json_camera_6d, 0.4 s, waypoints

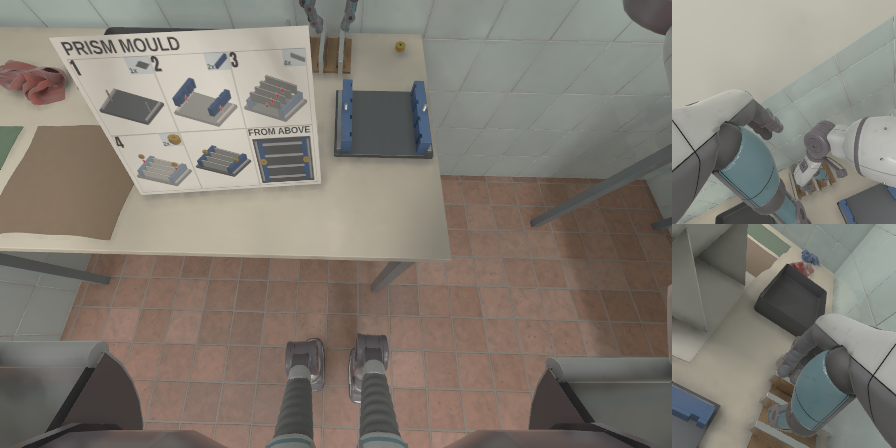R -10 -470 615, 0 37 93, -100 -3 2, 40, tips 21 27 153, 29 88 155, 6 88 155. L 52 -512 164, 0 36 93, 0 93 -36, 119, tips 22 14 152, 30 -130 154, 6 -130 154. Base. Head 0 69. Camera 554, 0 -36 -93
{"right": {"position": [-0.010, -0.470, 0.615], "rotation": [-0.035, 0.929, -0.368, -0.999, -0.032, 0.015], "gripper": 0.040, "thumb": [0.021, 0.027, 0.153], "index": [0.029, 0.088, 0.155], "middle": [0.006, 0.088, 0.155]}, "left": {"position": [0.052, -0.512, 0.164], "rotation": [1.000, 0.000, 0.002, 0.000, 0.934, -0.356], "gripper": 0.119, "thumb": [0.022, 0.014, 0.152], "index": [0.030, -0.130, 0.154], "middle": [0.006, -0.130, 0.154]}, "base": [0.000, 0.000, 0.000], "head": [-0.001, 1.201]}

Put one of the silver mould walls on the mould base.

{"right": {"position": [-0.010, -0.470, 0.614], "rotation": [-0.035, 0.930, -0.367, -0.999, -0.032, 0.015], "gripper": 0.040, "thumb": [0.021, 0.027, 0.153], "index": [0.029, 0.088, 0.155], "middle": [0.006, 0.088, 0.155]}, "left": {"position": [0.061, -0.490, 0.154], "rotation": [1.000, 0.000, 0.000, 0.000, 0.933, -0.359], "gripper": 0.119, "thumb": [0.022, 0.014, 0.152], "index": [0.030, -0.130, 0.154], "middle": [0.006, -0.130, 0.154]}, "base": [0.023, 0.009, 0.001], "head": [-0.001, 1.200]}
